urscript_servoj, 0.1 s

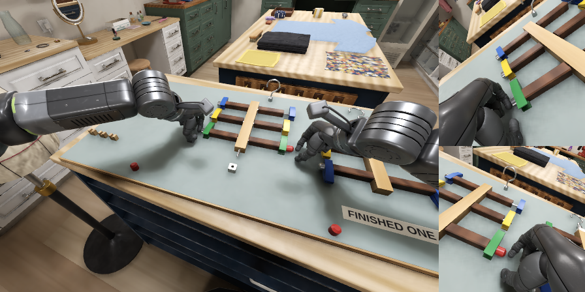R joints 79 51 -60 125 55 -84 82, 501 -146 32, 6 33 -94, 99 -17 0, 11, tips 15 28 124, 16 65 125, 7 44 70, -10 39 64, -21 39 57. L joints 109 46 -96 109 67 -65 61, 550 145 16, -1 -5 -100, -99 17 0, 8, tips 18 -31 107, 18 -64 108, 7 -44 74, -10 -40 66, -22 -39 59. Torso joints 186. Base. Camera 159 12 390, 69 11 -72, 14 -99 -2
servoj([1.3859, 0.8908, -1.0393, 2.1743, 0.9549, -1.4681, 1.4333]) # right
rq_move(225) # right
set_thumb([0.015, 0.028, 0.124]) # right
set_index([0.016, 0.065, 0.125]) # right
set_middle([0.007, 0.044, 0.070]) # right
set_ring([-0.010, 0.039, 0.064]) # right
set_little([-0.021, 0.039, 0.057]) # right
servoj([1.9025, 0.8081, -1.6831, 1.9059, 1.1677, -1.1402, 1.0572]) # left
rq_move(234) # left
set_thumb([0.018, -0.031, 0.107]) # left
set_index([0.018, -0.064, 0.108]) # left
set_middle([0.007, -0.044, 0.074]) # left
set_ring([-0.010, -0.040, 0.066]) # left
set_little([-0.022, -0.039, 0.059]) # left
set_torso([0.186])
set_base([0.000, 0.000, 0.0000])

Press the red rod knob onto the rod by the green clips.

servoj([1.3986, 0.8774, -1.0463, 2.1784, 0.9596, -1.5014, 1.4388]) # right
set_middle([0.007, 0.044, 0.071]) # right
set_ring([-0.010, 0.039, 0.065]) # right
set_little([-0.021, 0.039, 0.058]) # right
set_ring([-0.010, -0.040, 0.065]) # left
set_little([-0.021, -0.039, 0.060]) # left
set_base([0.000, 0.000, 0.0001])
